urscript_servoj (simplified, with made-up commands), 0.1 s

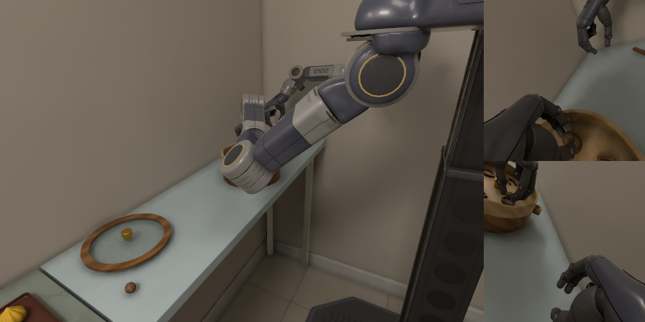R joints 68 78 -88 69 105 -61 -50, 545 -378 113, 0 0 -100, 74 68 0, 28, tips 15 25 125, 24 68 125, 6 69 125, -10 40 66, -21 39 60. L joints 12 52 -70 84 41 -56 25, 511 -112 97, 0 -22 -98, -76 63 -14, 15, tips 15 -30 125, 24 -60 126, 6 -60 125, -10 -42 57, -22 -41 52. Torso joints 627. Base. Camera 30 731 448, 50 -78 -39, -85 -52 -5
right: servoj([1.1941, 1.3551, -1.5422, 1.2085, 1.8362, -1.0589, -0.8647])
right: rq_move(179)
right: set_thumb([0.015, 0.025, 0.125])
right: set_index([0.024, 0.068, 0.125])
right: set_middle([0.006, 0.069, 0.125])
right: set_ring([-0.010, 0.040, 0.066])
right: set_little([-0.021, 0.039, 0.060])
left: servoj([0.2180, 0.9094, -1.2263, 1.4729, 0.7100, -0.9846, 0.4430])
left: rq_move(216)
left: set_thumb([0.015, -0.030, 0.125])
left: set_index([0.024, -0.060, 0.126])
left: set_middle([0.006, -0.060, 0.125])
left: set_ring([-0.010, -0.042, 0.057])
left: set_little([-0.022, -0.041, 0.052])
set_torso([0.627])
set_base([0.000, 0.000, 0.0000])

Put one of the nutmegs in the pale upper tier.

right: set_middle([0.006, 0.068, 0.125])
left: servoj([0.2186, 0.8990, -1.2300, 1.4655, 0.7031, -0.9735, 0.4386])
left: rq_move(255)
left: set_thumb([0.016, -0.039, 0.122])
left: set_index([0.023, -0.054, 0.124])
left: set_middle([0.006, -0.057, 0.124])
left: set_ring([-0.010, -0.041, 0.058])
set_base([0.000, 0.000, 0.0001])
